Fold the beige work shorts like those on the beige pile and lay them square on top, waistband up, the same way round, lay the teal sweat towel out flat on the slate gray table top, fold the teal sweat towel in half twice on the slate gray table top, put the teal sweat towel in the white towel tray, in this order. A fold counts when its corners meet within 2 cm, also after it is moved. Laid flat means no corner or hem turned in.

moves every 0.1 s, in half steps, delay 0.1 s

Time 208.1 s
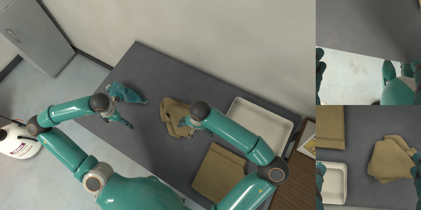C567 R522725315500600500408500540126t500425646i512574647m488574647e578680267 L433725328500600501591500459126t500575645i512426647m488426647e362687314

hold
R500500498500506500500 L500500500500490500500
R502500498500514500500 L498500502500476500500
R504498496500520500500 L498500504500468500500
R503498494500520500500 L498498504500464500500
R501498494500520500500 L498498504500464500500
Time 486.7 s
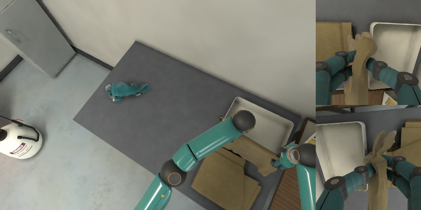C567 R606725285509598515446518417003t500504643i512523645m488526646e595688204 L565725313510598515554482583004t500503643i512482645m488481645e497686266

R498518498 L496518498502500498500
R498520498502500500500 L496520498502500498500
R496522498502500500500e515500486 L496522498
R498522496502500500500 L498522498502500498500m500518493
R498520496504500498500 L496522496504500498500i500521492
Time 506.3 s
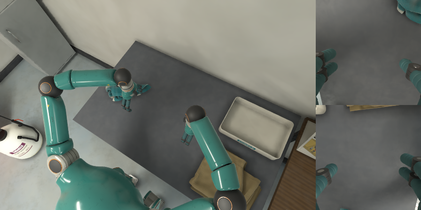C567 R517735317500600500446500416095t500443646i512556647m488556647e538673245 L448735361500600500554500584096t500557645i512444646m488444646e373674352

B509538500
B508537500
B508536500
B508535500
B508535500
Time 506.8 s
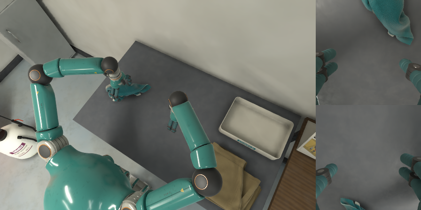C567 R502735332500600500446500416095t500443646i512556647m488556647e523673260 L433735376500600500554500584096t500557645i512444646m488444646e358674368

B508534501
B507532501
B507530500
B507529500
B506528500
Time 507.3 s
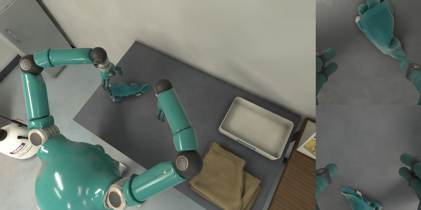C567 R488735347500600500446500416095t500443646i512556647m488556647e508673276 L419735391500600500554500584096t500557645i512444646m488444646e343674383

B506526500
B506525500
B505523500
B505521500
B504520500
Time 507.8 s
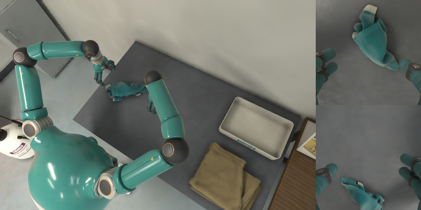C567 R479735356500600500446500416095t500443646i512556647m488556647e499673284 L409735400500600500554500584096t500557645i512444646m488444646e335674391

B504518500
B504516500
B503514500
B503512500
B502510500
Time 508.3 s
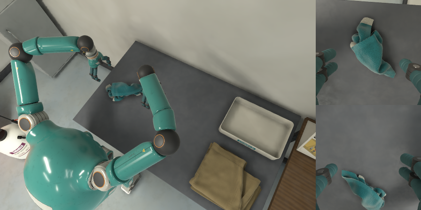C567 R472735363500600500446500416095t500443646i512556647m488556647e493673291 L403735407500600500554500584096t500557645i512444646m488444646e328674398

B502508500
B501506500
B501504500
hold
hold
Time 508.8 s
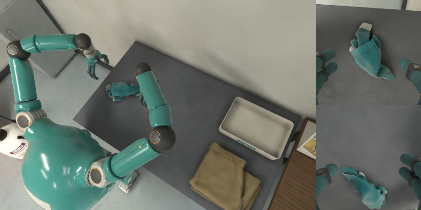C567 R469735366500600500446500416095t500443646i512556647m488556647e490673294 L399735410500600500554500584096t500557645i512444646m488444646e325674401

hold
hold
hold
B498500500
B489500500
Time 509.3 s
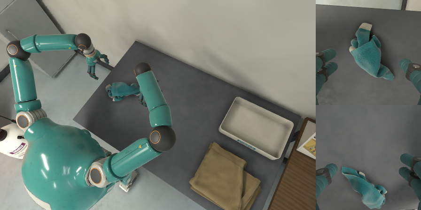C567 R469735366500600500446500416095t500443646i512556647m488556647e490673294 L400735410500600500554500584096t500557645i512444646m488444646e325674401

B476500500
B468500500
B471501500
B485501500
hold
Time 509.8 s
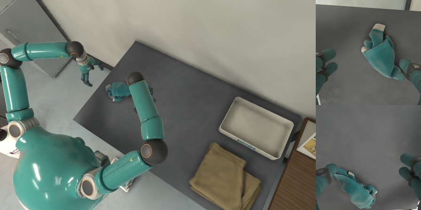C567 R461734354500600501446501416095t500443646i512556647m488556647e482673283 L392734398501600501554499584096t500557645i512444646m488444646e318673390

hold
hold
hold
hold
hold
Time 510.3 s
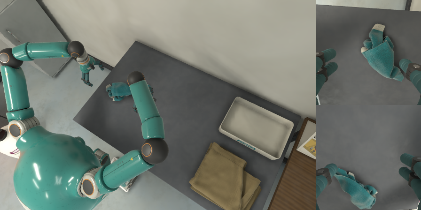C567 R462734355500600500446500416095t500443646i512556647m488556647e483673284 L393735400500600500554500584096t500557645i512444646m488444646e318673391

hold
hold
hold
R501502506500502500500t500502500i500497500m500497500 L501508494507502495500t500499500i500504500m500504500
R501506512500504500500t500511500i500488500m500489500 L503518490513502490500t500490500i500513500m500512500
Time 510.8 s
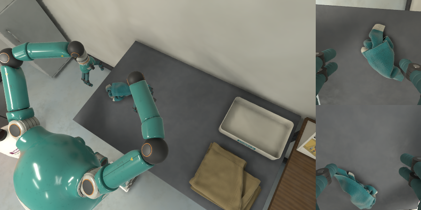C567 R462735356500600500446500416094t500444645i512555647m488555647e483673284 L393736399501600502554497584095t500557645i512445646m488445646e317673391

R502506516500504500500m500489500 L504522483515502488500i500513500m500513500
R502506520500506500500t500509500i500488500m500489500 L506526481517502488500t500490500i500513500m500513500
R503508524500506500500t500506500i500488500m500488500 L506530479517502490500t500494500i500513500m500512500
R503510526500504500500t500504500i500495500m500495500 L505534477517504490500t500495500i500512500m500512500
R503510526500504500500t500505500i500495500m500495500 L507536477517504488500t500495500i500512500m500512500
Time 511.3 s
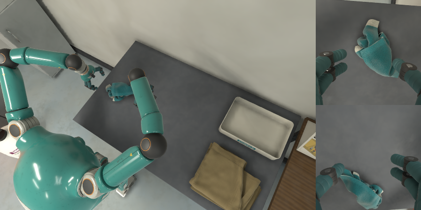C567 R463737362499600500442500419066t500456646i512539647m488539647e481675289 L395743394512598517555479581064t500545645i512464646m488463646e314673390

R503510528500504500500t500507500i500497500m500496500 L507538477515502488500t500493500i500505500m500505500
R503510528500504500500t500501500i500494500m500494500 L507538477515502490500t500488500i500505500m500505500
R503512528500506498500t500511498i500487498m500487498 L507538477517504490500t500488500m500503500e514496498
R503512528t500503500i500498500m500498500 L508538479517504488500t500497500i500504500m500504500
R503512526502504500500i500503500m500502500e488502521 L506536481515502488500t500489498i500511498m500512498
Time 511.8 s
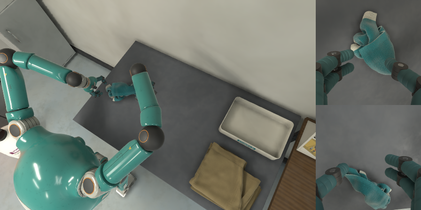C567 R464740369500600500438500421050t500464645i512530646m488531646e479676295 L397753389522593530554463575044t500532645i512471646m488471646e315673391

R503512524502506500500 L506536485515502490500t500497500i500502500m500502500
R503512522500506500500 L507534489517504490500t500488497i500507498m500507498
R503516522500504500500 L505532493513502490500t500501501i500495501m500495501
R503516522500504500500 L506530497509502491500
R502518520500504500500 L506530497509502493500
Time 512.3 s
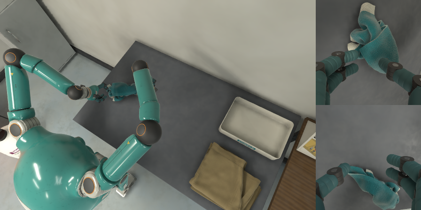C567 R465743375500600500435500424054t500463646i512535646m488535647e477678301 L399762386531585542552448568032t500525644i512476646m488476646e321676392

R502522520500504500500 L504530498509502493500e525516507
R502524520500504500500 L506532497509502493500t500501500
R502524520500506500500 L504532500509500493500t500501500
R502524520502506500500 L504530500509500493500
R502520518502504500500 L504526500509502493500
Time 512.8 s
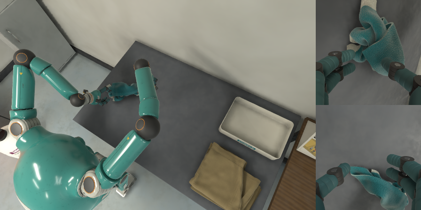C567 R465749381500600500432499427054t500463646i512535646m488535647e475682307 L400770386538579548548439562039t500529646i512472646m488472647e328682395

R502520516500504500500 L502524500509502493500
R502518514500504500500 L502522500509502493500
R501514512500504500500 L502520500509502495500e525520503
R501512508500504500500 L502514500507502495500
R500506504 L502506498505500495500
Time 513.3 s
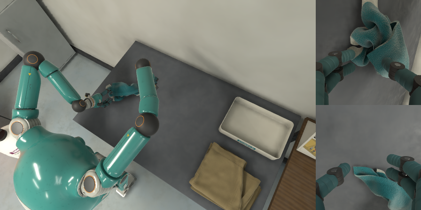C567 R466754385499600500429500430054t500463646i512535646m488535647e474686311 L401776386543572554546431556040t500529646i512472646m488472647e333689398

L500502500
hold
hold
R500500500 L505502507
L510504515
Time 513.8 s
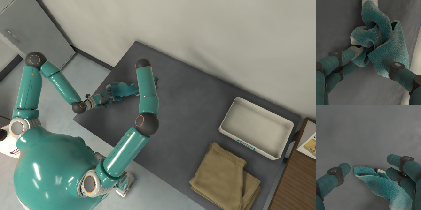C567 R466755385500600500428500430054t500463646i512535646m488535647e474686311 L402777386544570555544429555040t500529646i512472646m488472647e335691398

L512504519
L514504518
L514502518
L512500517e500492498
L510500517
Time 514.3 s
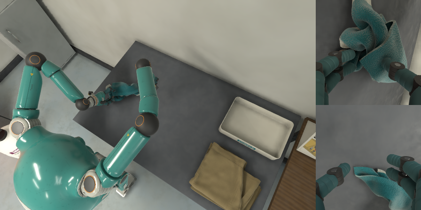C567 R466755385500600500428500430054t500463646i512535646m488535647e474686311 L405778391544571555544429555040t500529646i512472646m488472647e334691398

L510500515
L510500515
L510498513
L507498511
L505500507
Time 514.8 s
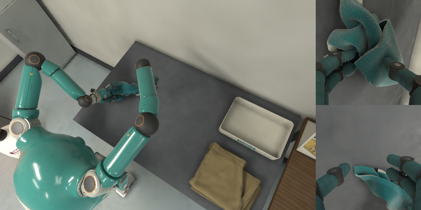C567 R466755385500600500428500430054t500463646i512535646m488535647e474686311 L408777395544571555544429555040t500529646i512472646m488472647e334691398

L502500504
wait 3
Lt500495500i500505500m500505500
L500498500
L502496500t500495500m500505500
L502494500t500495500i500505500m500505500
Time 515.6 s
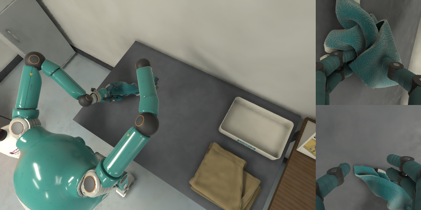C567 R466755385500600500428500430054t500463646i512535646m488535647e474686311 L408777396544571555544429555034t500526646i512475646m488475647e333691398

L502494498t500495500i500505500m500505500
L500494498t500495500m500505500
L500494500t500495500i500505500m500505500
L500494500t500495500i500505500m500505500
L502496500t500495500i500505500m500505500
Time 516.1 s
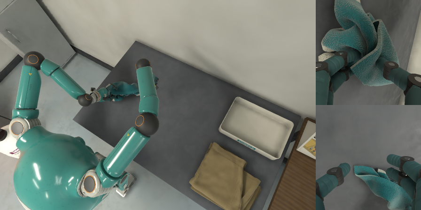C567 R466755385500600500428500430054t500463646i512535646m488535647e474686311 L408776395544570555544429555021t500519646i512481647m488482647e333690398

Lt500495500i500505500m500505500
L500500500t500495500i500505500m500505500
Lt500495500i500505500m500505500
Lt500494500i500506500m500505500
Lt500494500i500506500m500506500
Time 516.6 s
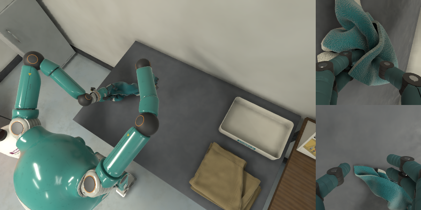C567 R466755385500600500428500430054t500463646i512535646m488535647e474686311 L409775395544570555544429555008t500512646i512487647m488489647e333690398

Lt500493499i500507499m500506499
Lt500497499i500508499m500507499
Li500509498m500508499
Li500504498
Lt500494498i500505498m500504498
Lt500482492i500514494m500512494
Lt500471485i500523489m500520489
Lt500465477i500529484m500527484
Lt500466478m500526485
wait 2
R500504504500504500500 L500494500498500502500
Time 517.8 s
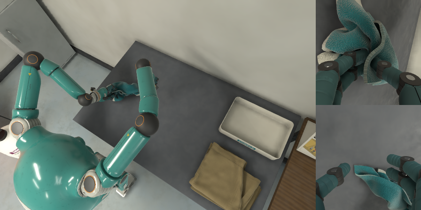C567 R466755385500600500428500430054t500463646i512535646m488535647e474686311 L409775395544571555544429555000t500510646i512492648m488494647e333690398

R499506508500506500500 L502486502496500502500
R499510512500506500500e489500511 L502482504494498503500e495478491
R500512514500506500500 L502480504495498505500
R498512516500504498500 L502478504496498504500
R500514516500506500500 L502476504496498502500
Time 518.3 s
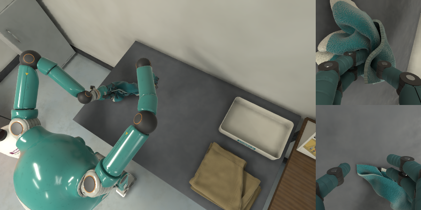C567 R465757388499600500425500434054t500463646i512535646m488535647e472687314 L409772396542574553546432558000t500510646i512492648m488494647e332685396

R498514516500506500500 L503476506494498503500
R498512514500506500500 L503476506495498505500
R498512514 L503478508493496507500
R497512512500504500500 L507476511491496507500e497476488
R497512512500506500500 L510476515489496507500e499478488
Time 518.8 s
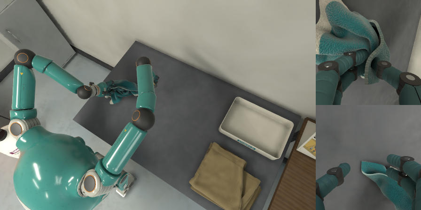C567 R465760392500600500422500437054t500463646i512535646m488535647e469691318 L409765397537578550547437563000t500510646i512491648m488494647e329681394

R495514513 L512474517489496507500e499482490
R495514513502504500500 L512474521489498507500e499486492
R495514513502506500500 L512476521489498507500
R495512511 L512478519489496507500
R495512511500504500500 L512480517489496509500t500468480
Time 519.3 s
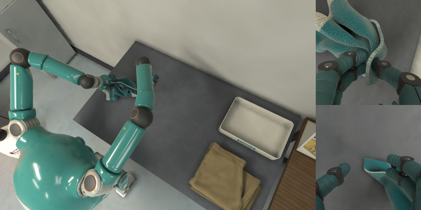C567 R464764396500600500419500441054t500463646i512535646m488535647e466694322 L413758403529586542549449571000t500509646i512491648m488494647e329676392

R497508508500506500500 L512482515489496509500
R497506506 L509486511491498507500
R498502502500502500500 L503494508495498505500
hold
R500500500 L500500500
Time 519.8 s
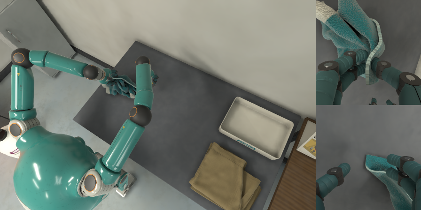C567 R463766397500600500417500444054t500463646i512535646m488535647e465696323 L415755406523591536549458576000t500509646i512491648m488494647e331676392

hold
hold
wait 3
L500504500507502493500
L500510502517502488500
L500514502521502488500
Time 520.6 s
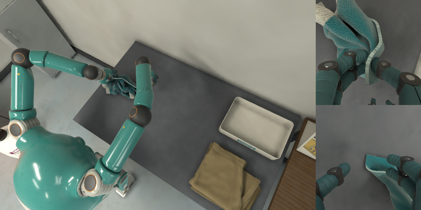C567 R463766397500600500417500444054t500463646i512535646m488535647e465696323 L415756406526588539548453574000t500509646i512491648m488494647e330676392

L502518504520502486500
L504520504520502486500
L503522506521502488500i500527485e509512505
L503522506521504488500e511516507
L505522505520504486500e509522511
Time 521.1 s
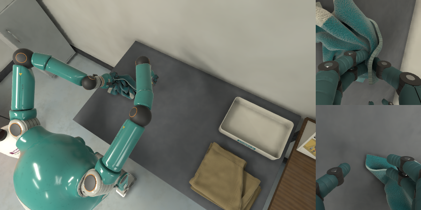C567 R463766397500600500417500444054t500463646i512535646m488535647e465696323 L416761407537575554543434562000t500509646i512492648m488494647e332679393

L505522505520502486500
R500502500 L504522504518502486500
L504520504520504486500
L503518506520504486500
L500514504521502488500
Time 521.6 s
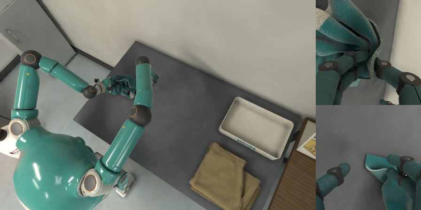C567 R463766397500600500417500444054t500463646i512535646m488535647e465696323 L417766409548558566534419547000t500510646i512492647m488494647e335688397

L500510502519502488500e517528506
L502506500513502490500
hold
hold
hold
